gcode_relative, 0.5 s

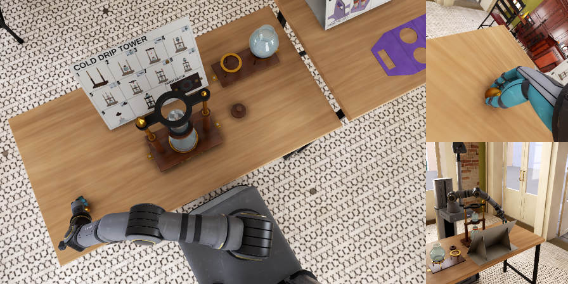R 392 451 15, 0 0 -100, 100 -4 0, 18, tips 13 25 106, 19 56 105, 3 56 104. Base. Camera 136 74 1210, 21 -12 -97, -48 -88 0

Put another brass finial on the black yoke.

G91 G1 X-0.2 Y0.1 Z30.6 A0.0 B0.0 C0.0 S3.5
